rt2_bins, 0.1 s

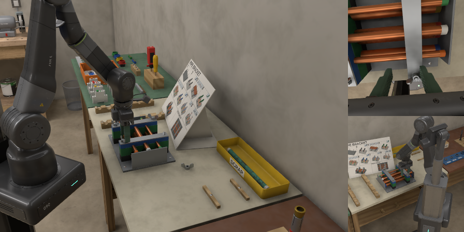R 239 286 104, 0 1 -100, 73 -69 0, 52. Base. Camera 851 -604 724, -37 81 -45, 91 42 2

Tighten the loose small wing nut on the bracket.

0 129 123 128 128 127 139 134 128 128 128
